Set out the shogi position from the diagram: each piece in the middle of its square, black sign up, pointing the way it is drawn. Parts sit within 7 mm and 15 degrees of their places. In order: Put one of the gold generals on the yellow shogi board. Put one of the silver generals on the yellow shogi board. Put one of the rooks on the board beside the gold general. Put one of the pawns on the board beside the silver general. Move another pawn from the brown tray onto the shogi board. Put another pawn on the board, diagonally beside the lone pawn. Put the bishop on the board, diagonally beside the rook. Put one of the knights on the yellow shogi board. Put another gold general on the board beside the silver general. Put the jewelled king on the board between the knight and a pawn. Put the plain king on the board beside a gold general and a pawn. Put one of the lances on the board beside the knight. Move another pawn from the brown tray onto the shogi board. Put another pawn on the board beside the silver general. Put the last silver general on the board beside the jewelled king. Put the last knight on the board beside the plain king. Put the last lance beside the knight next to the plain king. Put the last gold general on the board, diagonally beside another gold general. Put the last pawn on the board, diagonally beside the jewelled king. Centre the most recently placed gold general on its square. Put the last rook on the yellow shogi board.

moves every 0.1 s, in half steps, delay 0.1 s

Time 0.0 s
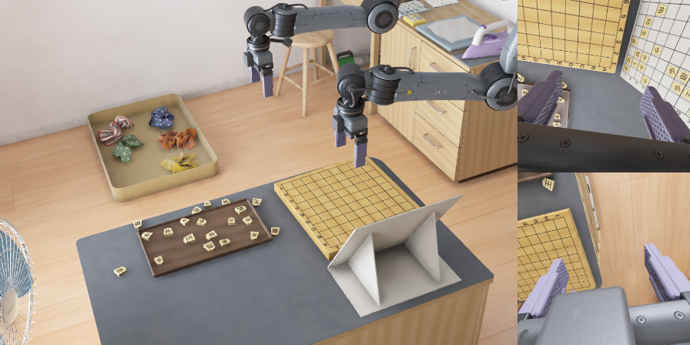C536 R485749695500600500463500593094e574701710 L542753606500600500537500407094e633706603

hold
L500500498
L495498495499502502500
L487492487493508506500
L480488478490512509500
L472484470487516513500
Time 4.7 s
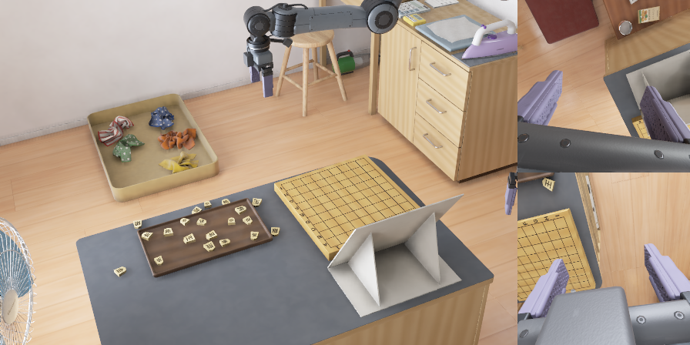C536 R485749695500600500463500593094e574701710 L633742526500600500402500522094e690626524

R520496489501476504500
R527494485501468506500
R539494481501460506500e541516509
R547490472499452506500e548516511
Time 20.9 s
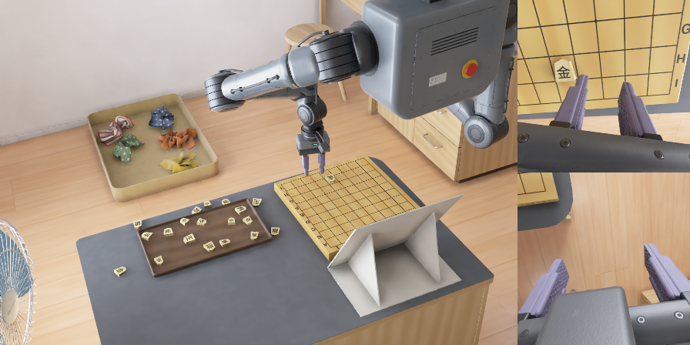C536 R584782722470595513459475587094e643763644 L519811666501600496401500489038e461715632

L384500470490536500500e465458447
L385500467490536502500e470458452
L384500470490536502500
L384500470490536502500
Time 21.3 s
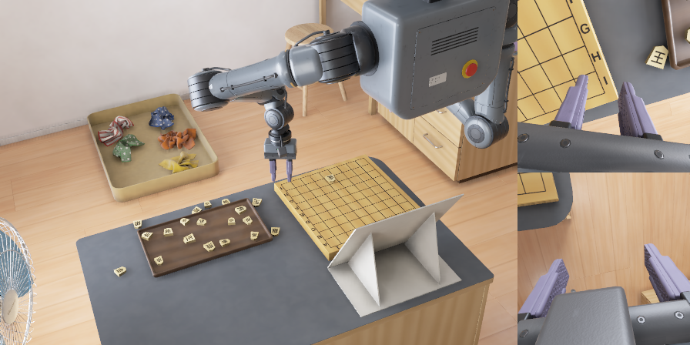C536 R584782722470595513459475588094e643763644 L493811659498599488401500517038e453707619

L384498470491538504500
L386500469491538504500
L384500470491536504500
L382500470491536506500e492478473
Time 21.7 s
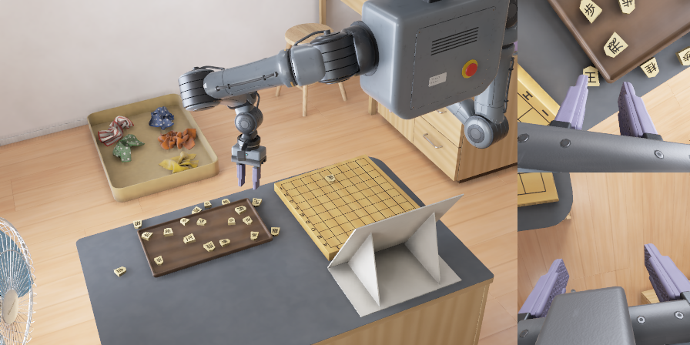C536 R584783722470595513459475588094e643763644 L468811652492598482410500544038e449701610

L382498470491536506500e493478479
L384498472492536508500e494482477
L382498472494538508500e495482479
R500500500 L382500472494538508500
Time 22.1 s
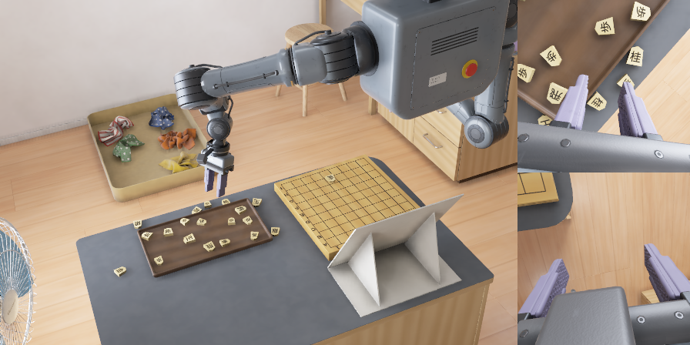C536 R584782722470595513459475587094e643763644 L439811645481596480427500569038e447696603

L382498472494536510500
L384498472494536510500
L382502472496536509500
L381512475496538509500
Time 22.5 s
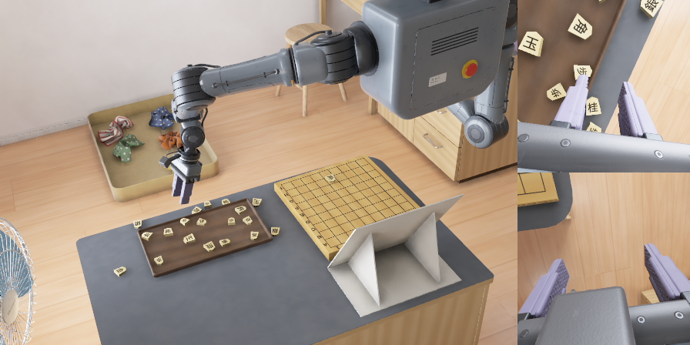C536 R584782722470595513459475588094e643763644 L413811639470594482449500586038e447694600

L385524474496536509500
L400530478498532509500
L420532482498526509500e506520523
L444528491499520506500e506520523
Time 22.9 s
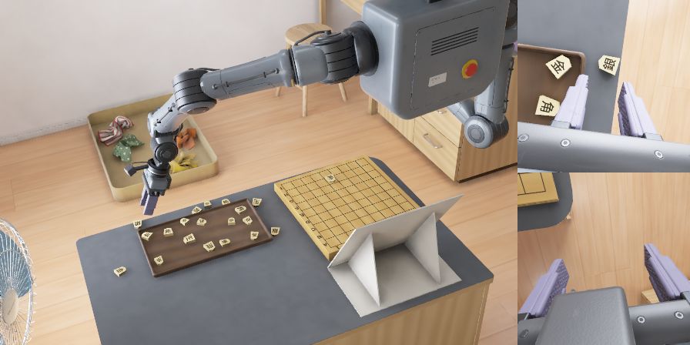C536 R584782722470595513459475588094e643763644 L389816634461591488472501596038e448698603

L467520498501512504500
L487512497
hold
hold
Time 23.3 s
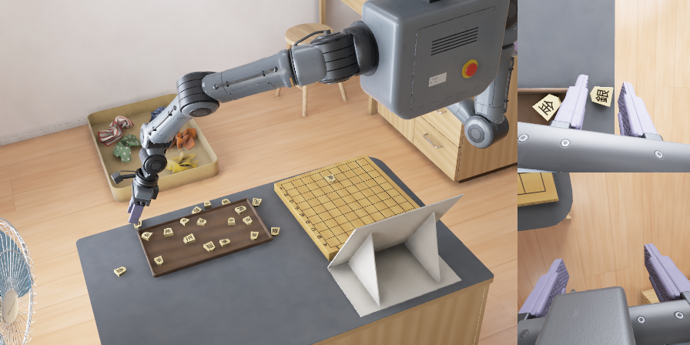C536 R584782722470595513459475588094e643763644 L382819633458590491479500598038e449701605

hold
hold
hold
L500502502
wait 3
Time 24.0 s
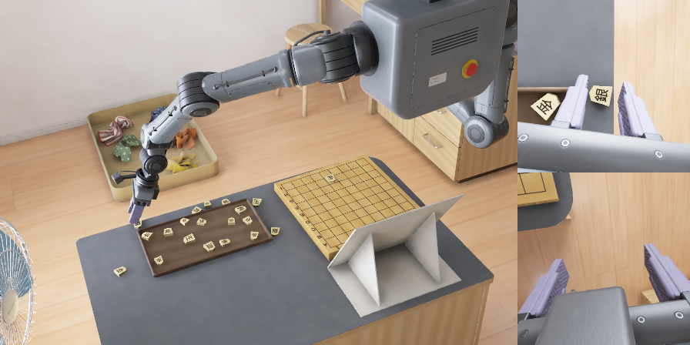C536 R584782722470595513459475588094e643763644 L382820633457590491479500598038e449701605

L502512500500502500500
L502526500
L504528499500502500500
L502522501
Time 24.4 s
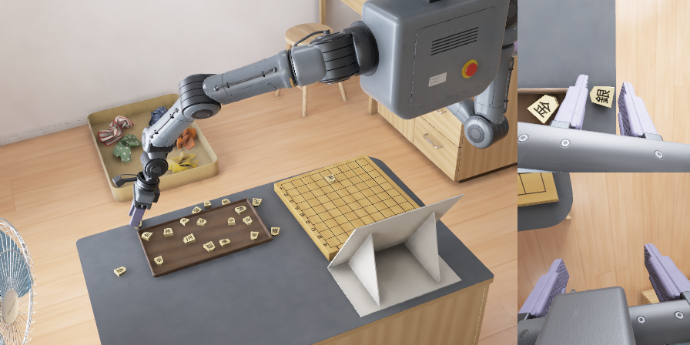C536 R584782722470595513459475588094e643763644 L383824633457590492481500598038e450704607

L500514500
L500510498500500500486
hold
hold
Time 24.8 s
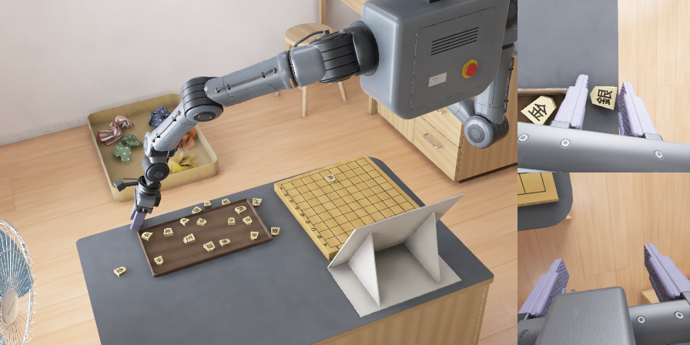C536 R584782722470595513459475587094e643763644 L383826633457590492481500598038e451706608

hold
hold
hold
L498498500
L498484500500500500493
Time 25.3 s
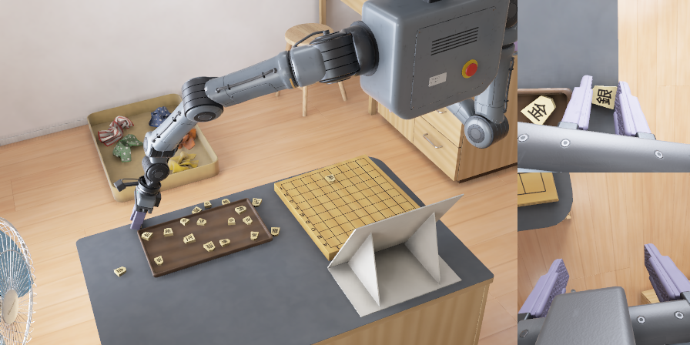C536 R584782722470595513459475588094e643763644 L383826633457590492481500598029e451706608

L502466501500500500504
L512454499500506500500
L526450498500516500500
L553450498500530500500
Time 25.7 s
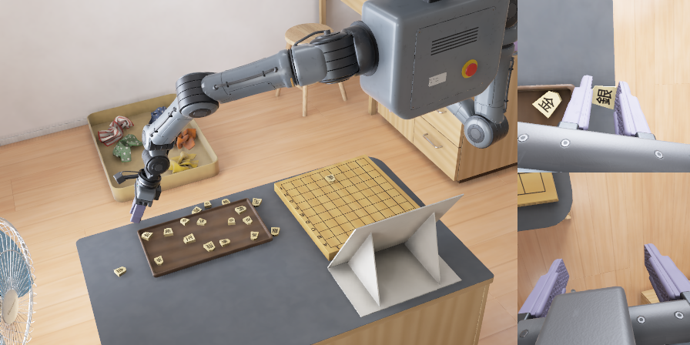C536 R584782722470595513459475587094e643763644 L385818633457590493484500599029e449700603

L580454498500544500500
L604474496500556498500
L622492496500566498500
L631500498500572500500
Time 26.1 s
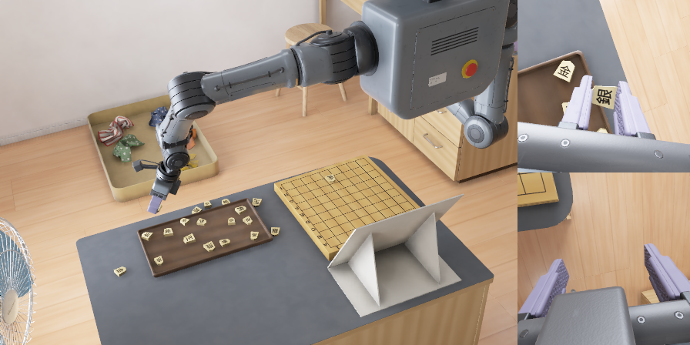C536 R584782722470595513459475588094e643763644 L407810632458590511527501596029e449688578

L633502497502572500500
L634502495502572500500
L634502495502572500500
L634502495500572500500
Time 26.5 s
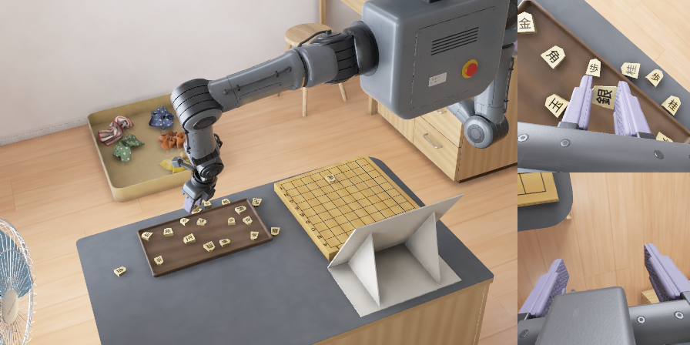C536 R584782722470595513459475588094e643763644 L433810631468590529568501574029e453686566

L634502493500572500500
L634502491501572498500
L635502491501572498500
L635500491500570500500
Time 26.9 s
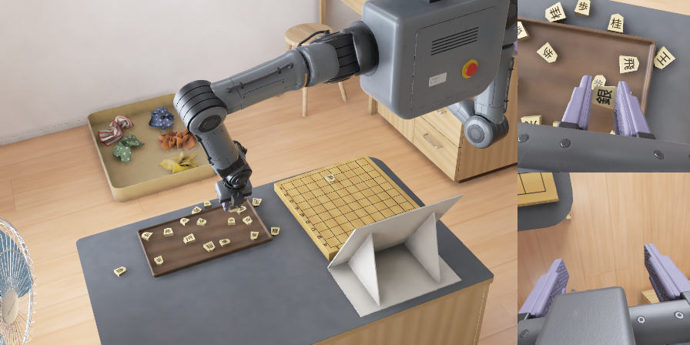C536 R584782722470595513459475588094e643763644 L462810630488590542596500528029e455684560

L637502490500570500500
L637502488500572498500
L635500487500572498500
L633500487500570500500
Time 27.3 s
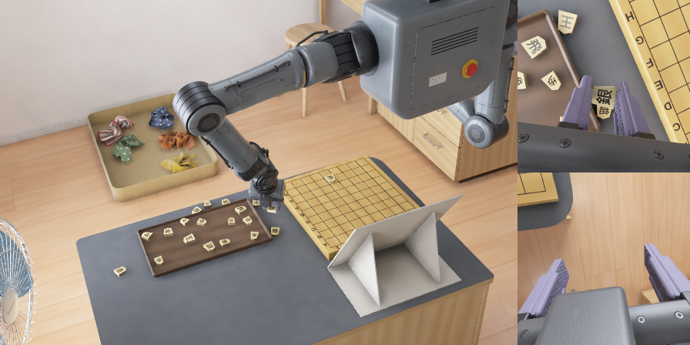C536 R584782722470595513459475588094e643763644 L492810627511590542597500474029e455686562

L635500487500570500500e490540537
L636500484500572498500
L631502481500570498500
L614504485500560500500
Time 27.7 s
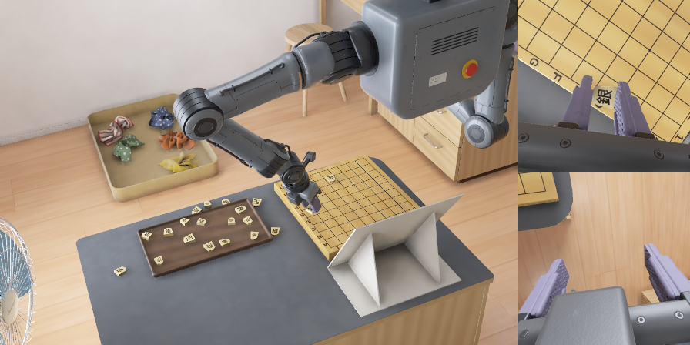C536 R584782722470595513459475588094e643763644 L522810624531590530570500428029e452694570

L594506488500550500500
L564510491500536500500
L538514495498520500500
L516510496498510500500
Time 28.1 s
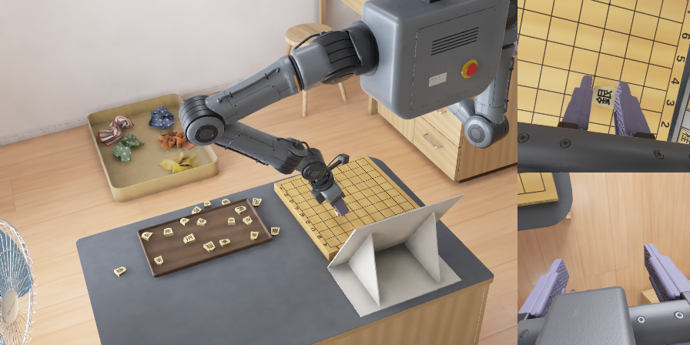C536 R584782722470595513459475588094e643763644 L540812621539590519542500409029e452706583

L504504499
hold
hold
hold
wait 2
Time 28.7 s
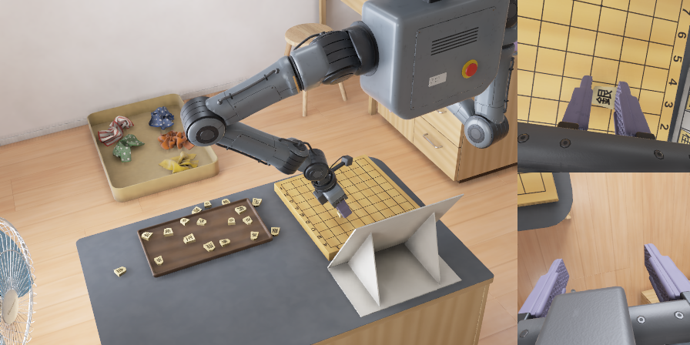C536 R584782722470595513459475588094e643763644 L541813621540590517540500408029e452709586

L498498499
hold
L500500500
hold
hold
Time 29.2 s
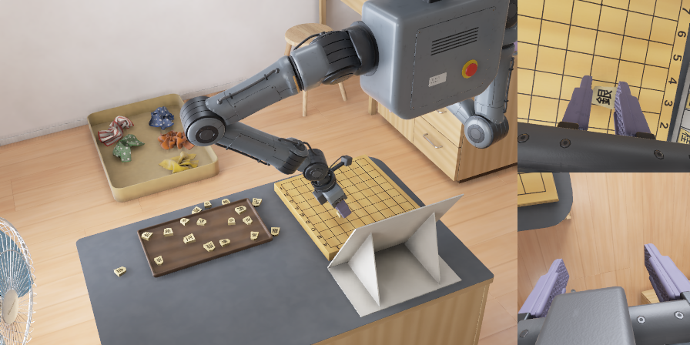C536 R584782722470595513459475588094e643763644 L541813621540590517540500408029e452708585

L500510498
L498520499
L498522500
L500520500
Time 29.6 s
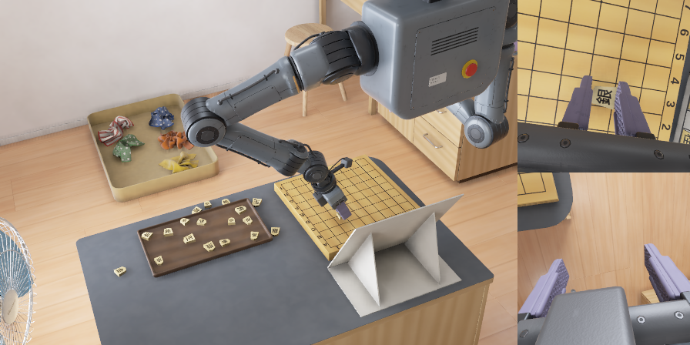C536 R584782722470595513459475588094e643763644 L541815621539590517540500408029e453710586

L500516500
L500510500500500500510
L500504500500500500506
hold
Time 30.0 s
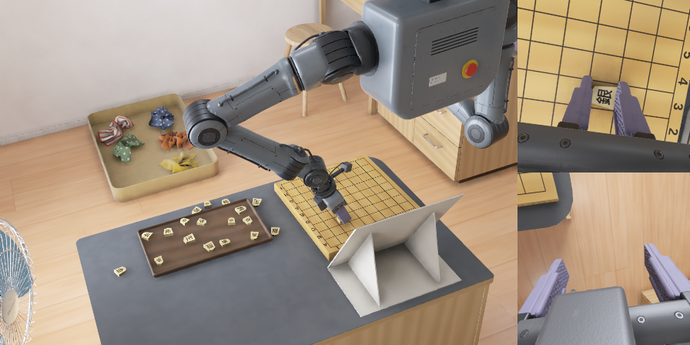C536 R584782722470595513459475588094e643763644 L541819621540590517540500408029e453712587

hold
hold
hold
L498498500
L500486500
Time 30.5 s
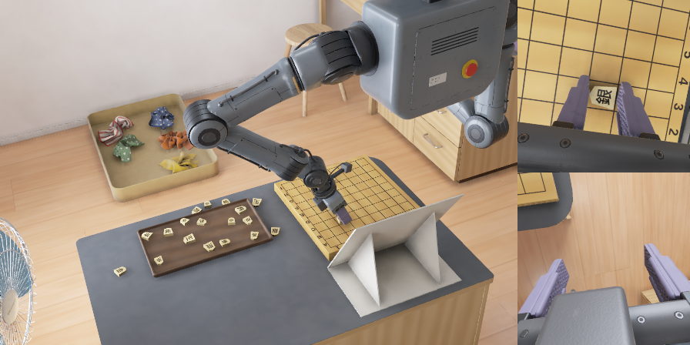C536 R584782722470595513459475588094e643763644 L541819621540590517540500408035e453712587

L498472500
L487462497
L472462494499498502504
L446478490497498507500
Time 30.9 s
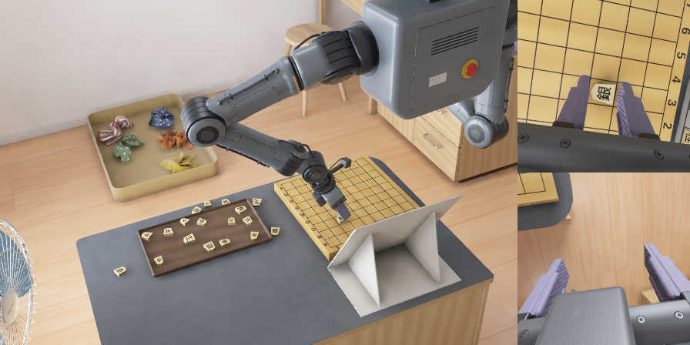C536 R584782722470595513459475587094e643763644 L540814620540590517540500408035e452708584

L420494484496496509500
L393502480495494512500
L377502476493494514500
L371502475492494516500
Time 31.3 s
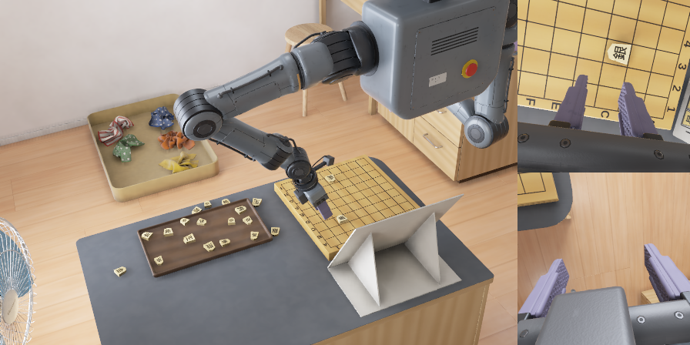C536 R584782722470595513459475588094e643763644 L519811617531594515543500410039e452692570

L369502475492494516500
L369502475492494516500
L369502475492494516500
L371502477491494514500
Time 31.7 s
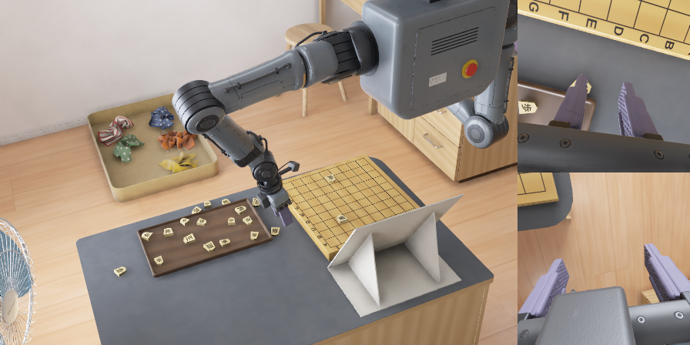C536 R584782722470595513459475588094e643763644 L490811611519598511547500412039e455683561

L371502477491494514500
L371510475492494516500
L373520475492492516500
L390528479491494512500
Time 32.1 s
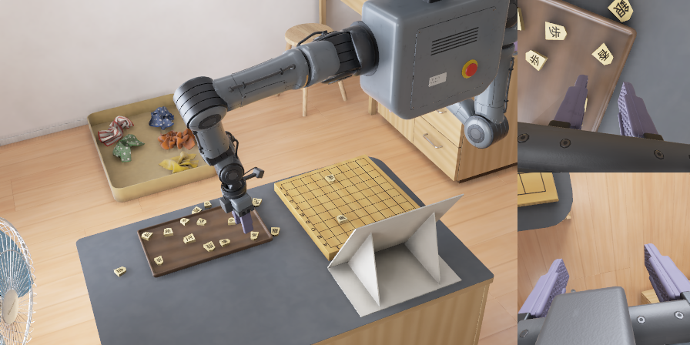C536 R584782722470595513459475588094e643763644 L465812607509599506551500414039e456681559

L408532483492496510500
L436528488496496507500
L463520492497498507500
L483510496
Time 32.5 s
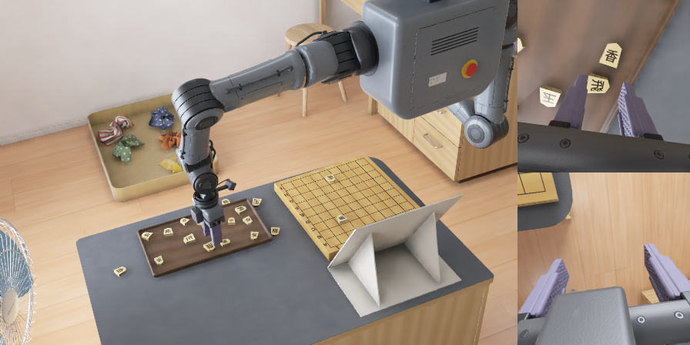C536 R584782722470595513459475588094e643763644 L445818603502600501554500416039e454685564

hold
hold
hold
hold
L502514500
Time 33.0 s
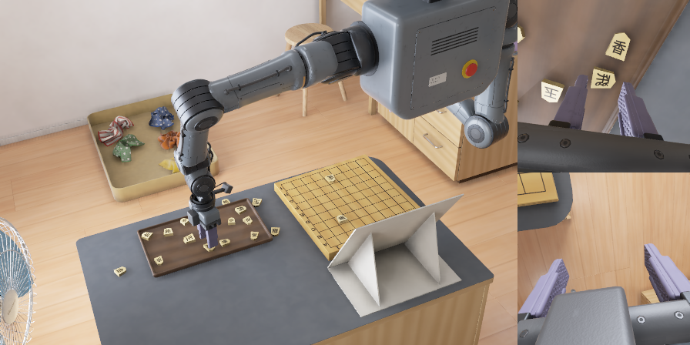C536 R584782722470595513459475587094e643763644 L443820602500600500554500416039e453685565

L502526501
L502528501
L500524500
L500516498
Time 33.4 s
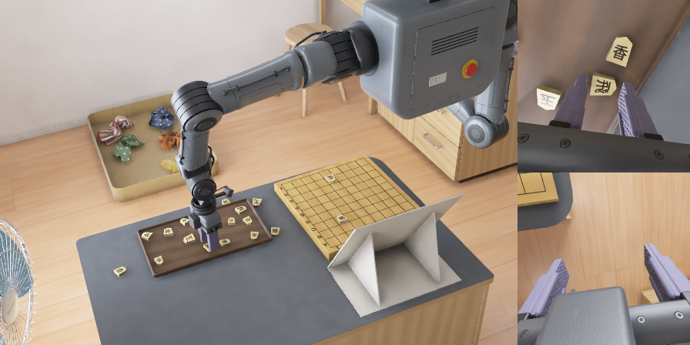C536 R584782722470595513459475588094e643763644 L443824603500600500554500416039e453688567

L500508500500500500486
L500504500
hold
hold
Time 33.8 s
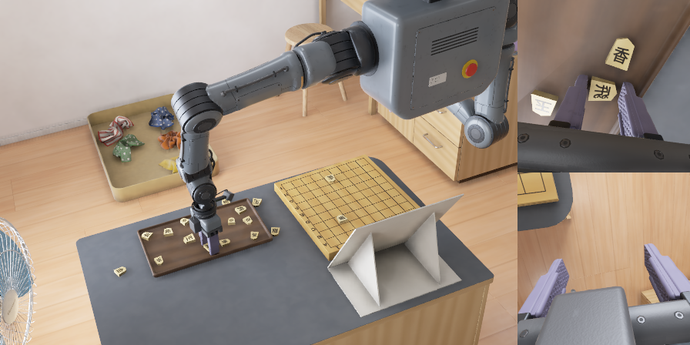C536 R584782722470595513459475587094e643763644 L443826602500600500554500416039e452690569

hold
hold
L500496500
L500482500500500500493
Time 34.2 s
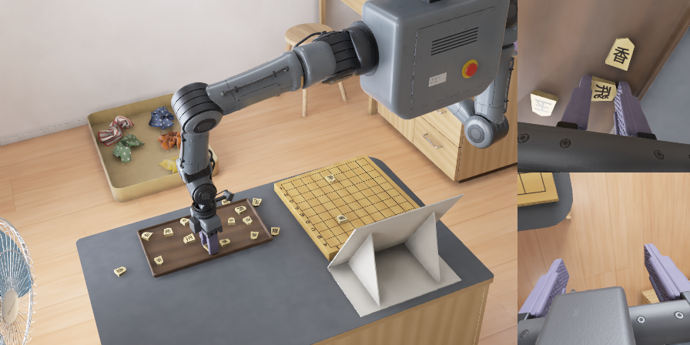C536 R584782722470595513459475588094e643763644 L443826602500600500554500416030e452690569

L500468502500500500504
L510456506
L522450515
L544454531500502500500
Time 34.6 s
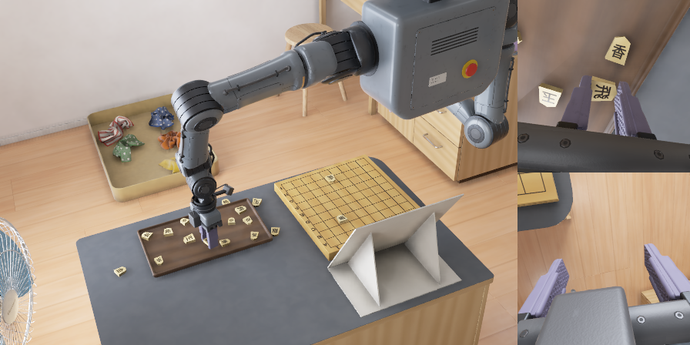C536 R584782722470595513459475588094e643763644 L444820603500600500554500416030e453686565

L564464544500504500500
L584480560500504498500
L597494570500504498500
L603500572500504500500
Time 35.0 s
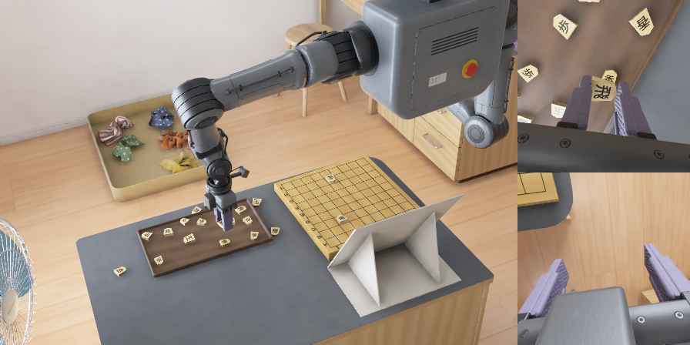C536 R584783722470595513459475588094e643763644 L457812612500600500553500415030e454684564

L605502572500506500500
L605500572e482548580
L603500572500504500500e487552592
L601500573500506500500e495560602
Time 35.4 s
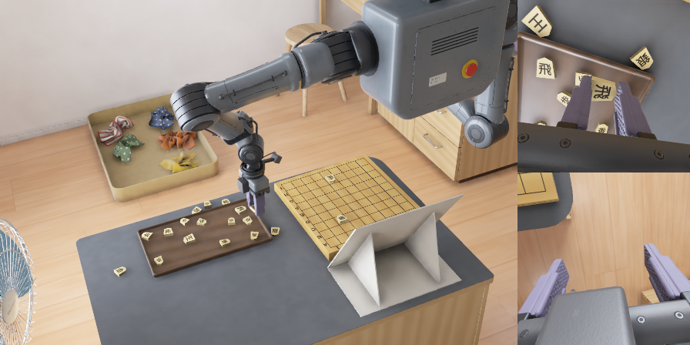C536 R584783722470595513459475588094e643763644 L480812628500600500550500413030e450694578

L605502570e504564612
L604500574500504500500
L602500575500506500500
L603500572500506500500
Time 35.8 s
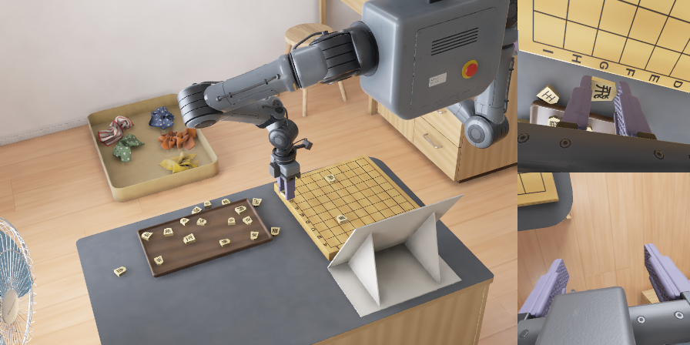C536 R584782722470595513459475588094e643763644 L503812644500600500546500411030e451707602

L605500570500504500500
L603500570500504500500e565540626
L601500571500504500500e570518631
L589502563500504500500e571504617
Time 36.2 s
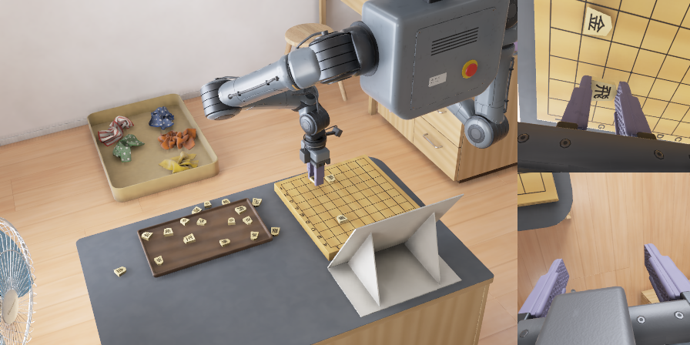C536 R584782722470595513459475588094e643763644 L526812659500600500543500410030e462719630

L574506550500504500500e563494594
L551510533e547496561
L529514520e527504528
L512510507
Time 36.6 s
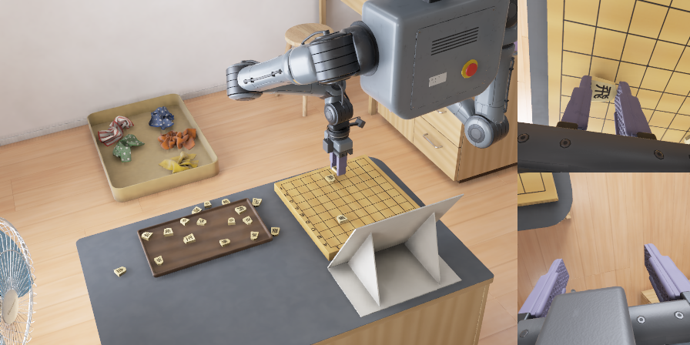C536 R584782722470595513459475587094e643763644 L542813671500600500541500409030e476719651

hold
hold
hold
L500510500
L498518500500502500500
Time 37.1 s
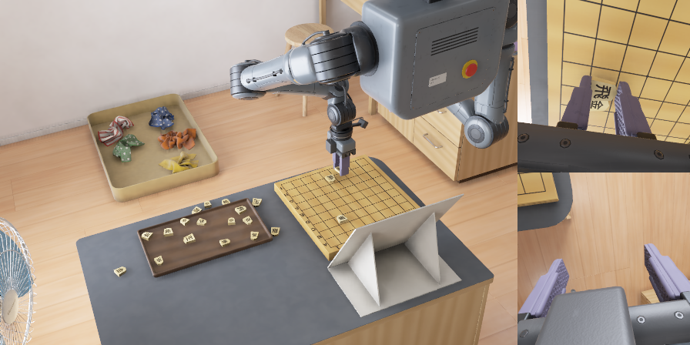C536 R584782722470595513459475587094e643763644 L544815672500600500541500409030e477719652

L498522500
L498520500
L500514500
L500510500500500500510
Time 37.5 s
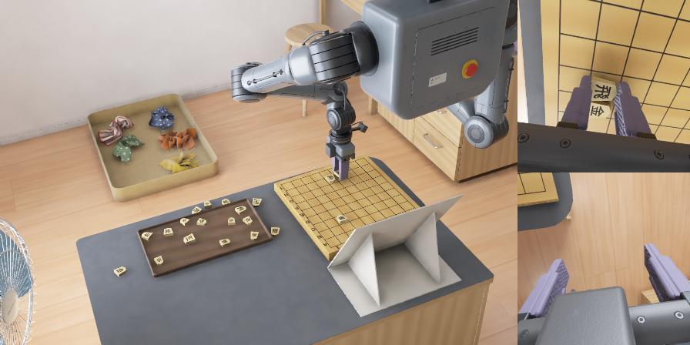C536 R584782722470595513459475588094e643763644 L543819672500600500540500408030e478722651

L500504500500500500506
hold
L500500500
hold
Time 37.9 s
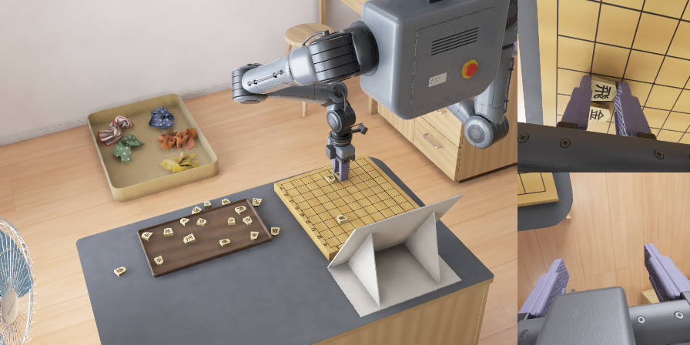C536 R584782722470595513459475588094e643763644 L543820672500600500540500408035e478722651

hold
L500498500
L500486500
L498472500500498500500
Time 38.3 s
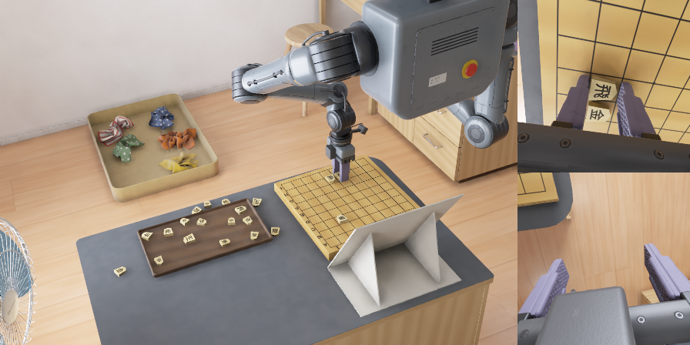C536 R584782722470595513459475588094e643763644 L543820672500600500540500408036e478722651

L492462500500492500500
L481462498500484500500
L463476492498470500500
L444492489498456500500
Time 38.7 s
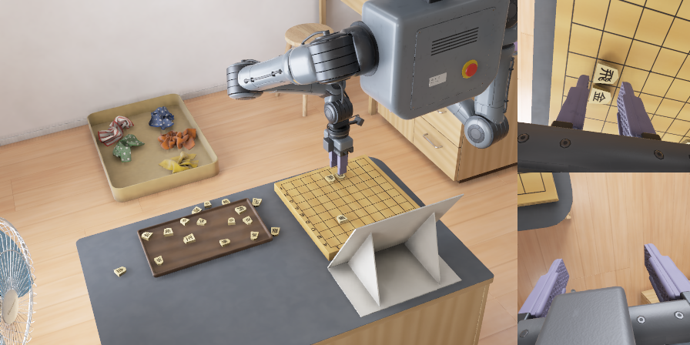C536 R584782722470595513459475587094e643763644 L540812672500600500548500412036e475718651

L427500488500442500500
L414502485500432500500
L410500484500430500500
L412500484500428500500
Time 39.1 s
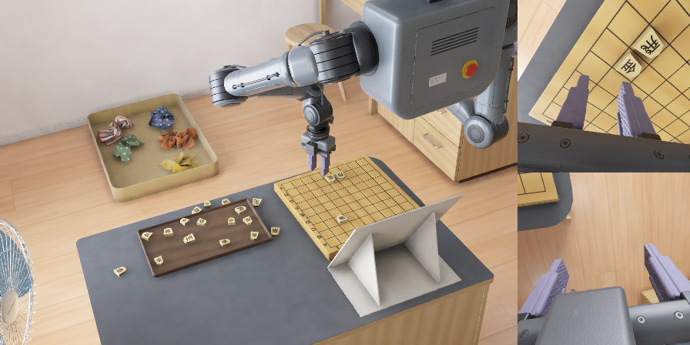C536 R584782722470595513459475588094e643763644 L523812669500600500582500443036e465716638

L412500486500428500500
L410500486500428500500
L410500484500430500500
L412502484500428500500
